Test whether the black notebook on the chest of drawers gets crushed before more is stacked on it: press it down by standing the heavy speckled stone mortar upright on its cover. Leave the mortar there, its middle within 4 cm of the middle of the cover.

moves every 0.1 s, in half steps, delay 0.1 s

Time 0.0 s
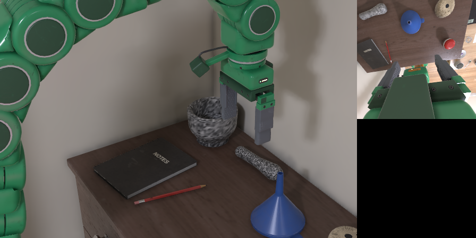C530 R521642481500600500550500413094e460565453

hold
R499502508
R498506522500502500491
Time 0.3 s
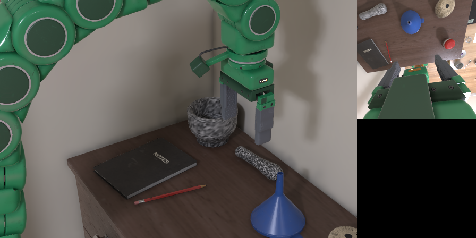C530 R521642481500600500550500413094e460565453

R496514545502506500500
R493522565502510502493
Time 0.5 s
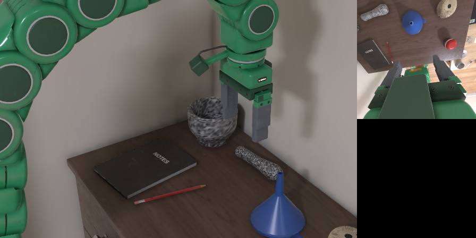C530 R521643485500600500548500413085e461565454

R490526581502510502500
R489530593504510502492
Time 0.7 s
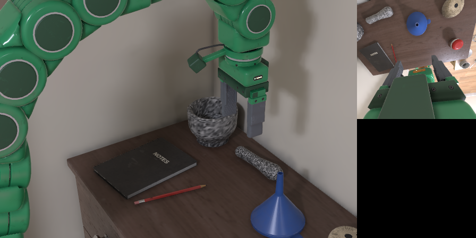C530 R520645493499600501545501411078e461566459

R490532597504512502500
R490532599504514500493
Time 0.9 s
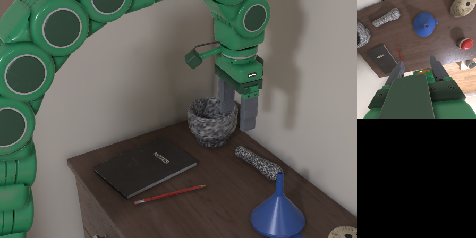C530 R518650506498600502540503408070e463570469

R492530599506512500500
R492530599506512500492
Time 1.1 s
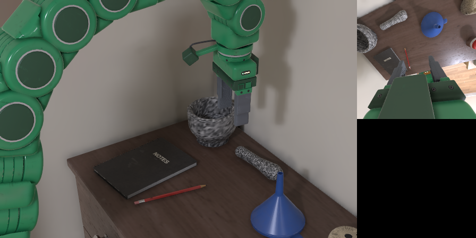C530 R517652514499600503536503407063e463571473

R492532597506512500500
R490534597504512502495
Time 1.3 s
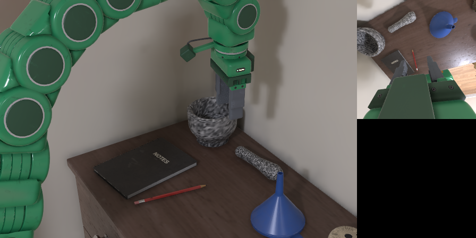C530 R516656525499600504532505405055e464574480

R490538595504512502500
R491542593506512502500
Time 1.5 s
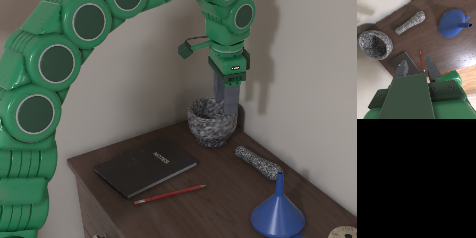C530 R515660538498600505527506404050e466579491

R491548591506512500500
R493550587506512500500
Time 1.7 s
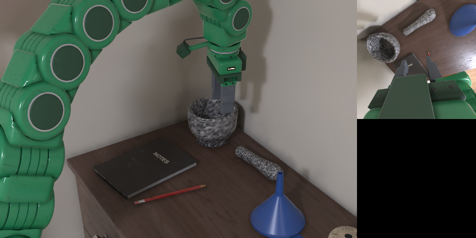C530 R514666547498600507522507403050e467583498

R492556581506510500500
R495562567504508500500
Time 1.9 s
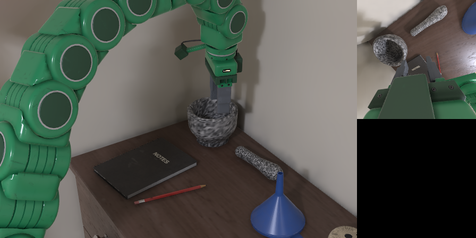C530 R513670554498600508519508402050e468585501

R496556546
R496544526
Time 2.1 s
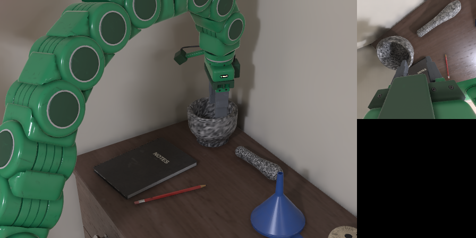C530 R513678562498600509517509402050e470592508

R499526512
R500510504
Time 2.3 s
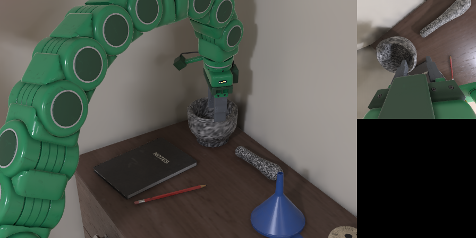C530 R512681563498600509517509402050e470593510

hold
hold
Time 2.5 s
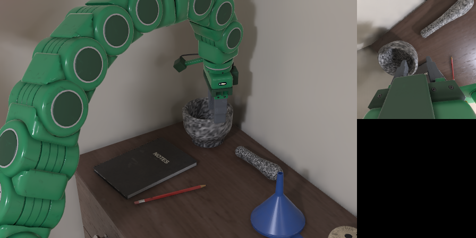C530 R512682563498600509517509402050e470594510

hold
R489502507
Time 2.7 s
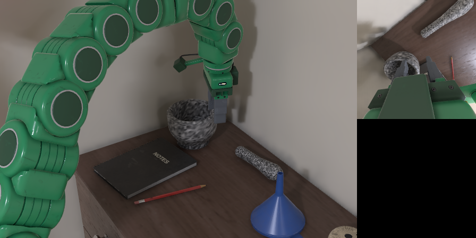C530 R512682563498600509517510402050e470593510

R479508512
R477530510
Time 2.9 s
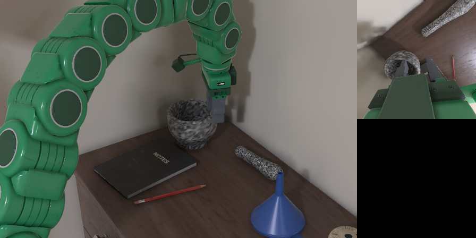C530 R510682565499600509517510402050e468594511

R483552507
R490556505
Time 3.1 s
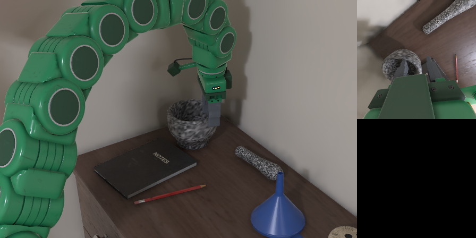C530 R508687566499600510517510402048e467595512

R496556500
R500500502498500500500
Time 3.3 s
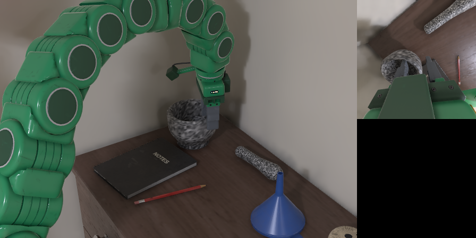C530 R508687566499599512517511402048e467595511

hold
hold
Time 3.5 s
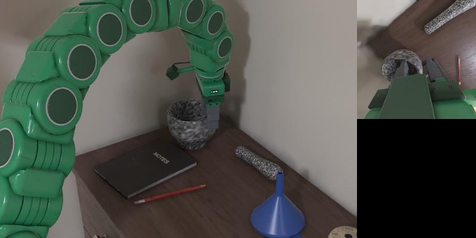C530 R508687566500599511517511402050e467595512

hold
hold
R490494497
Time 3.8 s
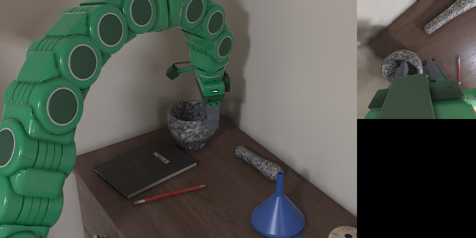C530 R508687566499599511517510402050e467595512

R475490494
R463504493498500502500
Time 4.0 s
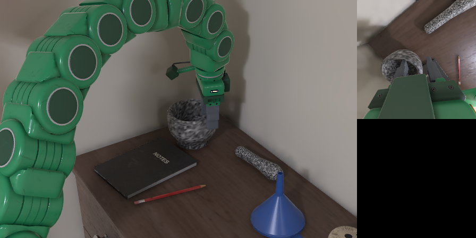C530 R508687566499599510517510402050e466595512

R459522491
R471536494
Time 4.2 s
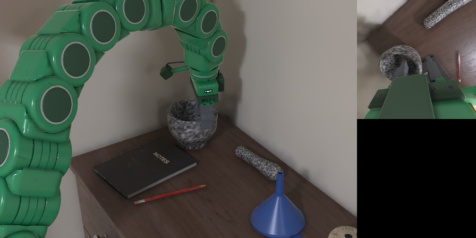C530 R502688565499600510517510402050e461594512

R490542499
R500540500
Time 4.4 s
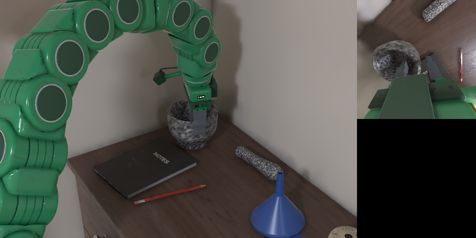C530 R500692564499600510517510402050e461596513

R500530500
R500514500
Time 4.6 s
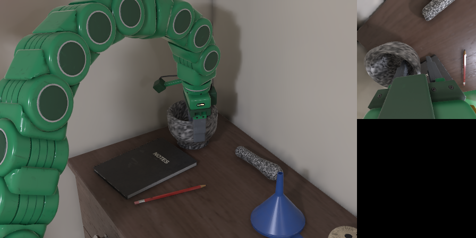C530 R500697564498600510517510402050e462598514

R500502500
R500498500500500500460
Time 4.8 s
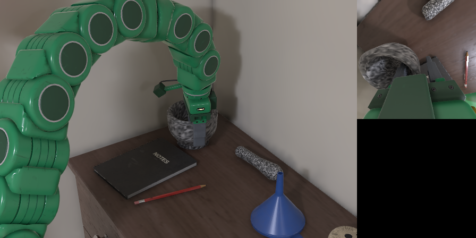C530 R500698564498600509517510402050e462598514

R500498500500500500460
R500500500500500500460
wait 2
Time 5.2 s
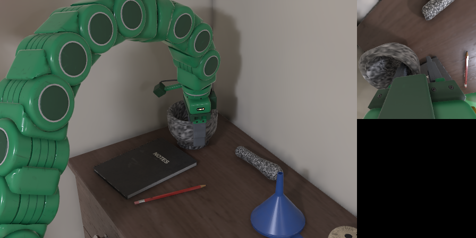C530 R500698564498600509517510402050e462598514

hold
R500498500500500500460
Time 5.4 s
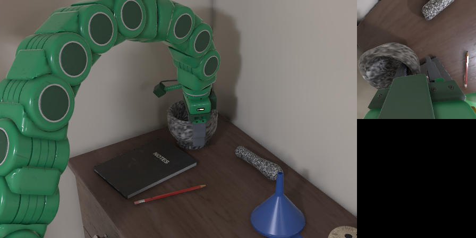C530 R500698564498600509517510402033e462598514

hold
hold
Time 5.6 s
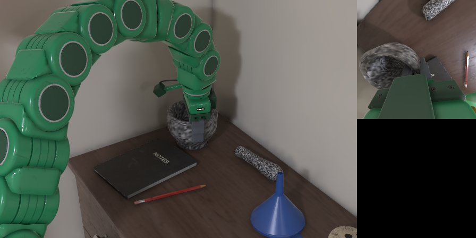C530 R500698565498600509517509402019e462598514

hold
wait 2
R502488500
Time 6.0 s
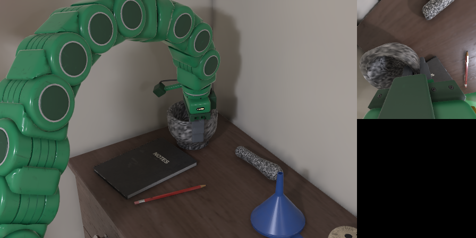C530 R500698564498600509517509402019e462598514

R500472498
R498450498
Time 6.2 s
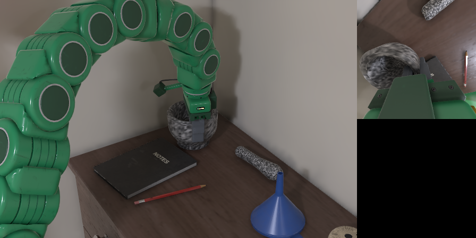C530 R500697564498600508517508402020e462598514

R492434495
R472426474
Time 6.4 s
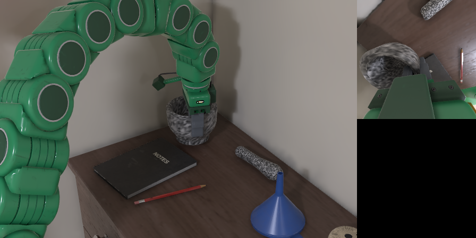C530 R499692564498600507517507402020e461596514

R448436450
R433462437
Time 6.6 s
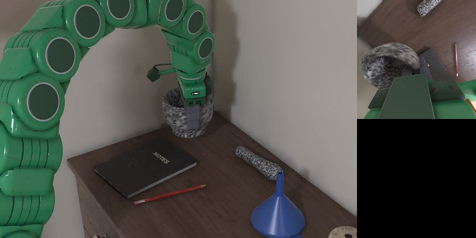C530 R496685560499600508517508402019e457591510

R426482434
R424492430
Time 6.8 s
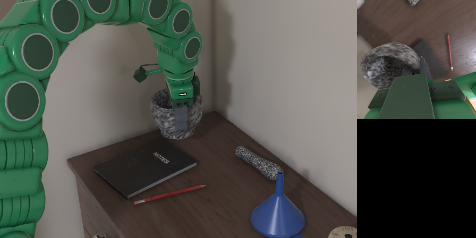C530 R486683551499600508517508402020e446585502

R426492432
R435498441
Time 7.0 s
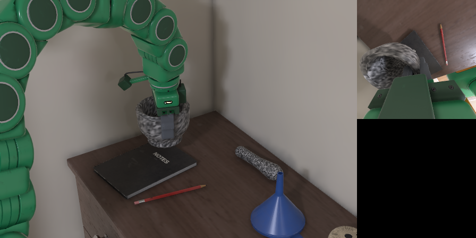C530 R480683545499600508517508402019e442583499

R448508454
R466512471
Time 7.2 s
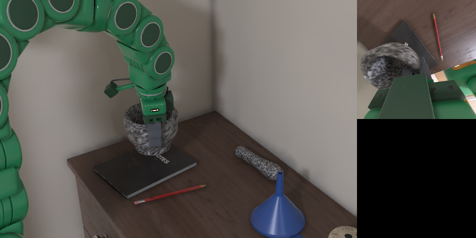C530 R473686538499600508517508402019e433581492

R481510484
R494502495
